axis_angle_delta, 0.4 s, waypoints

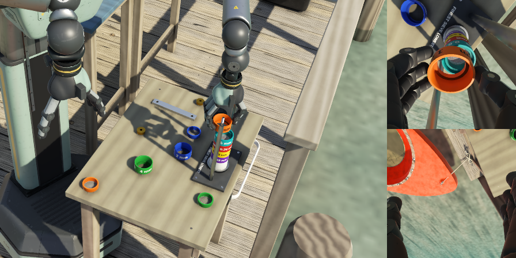R 497 -244 432, 0 0 -100, 0 100 0, 126, tips 0 -75 145, 23 74 147, 0 74 147, -23 74 147. L 572 241 205, 0 0 -100, 58 81 0, 55, tips 0 37 145, 23 -31 146, 0 -36 147, -23 -32 147. Base. Camera 1297 -751 1334, -46 55 -70, 69 72 11

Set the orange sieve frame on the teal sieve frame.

right position: -0.1 0.0 0.0
left position: 1.4 0.6 -0.1; rotation: 0.39 -0.81 0.44 0.4; gripper: 4.0; thumb: 0.0 -0.2 0.0; index: 0.0 0.0 0.0; middle: 0.0 0.3 0.0; ring: 0.0 0.0 0.0
base: 0.0 0.0 0.0
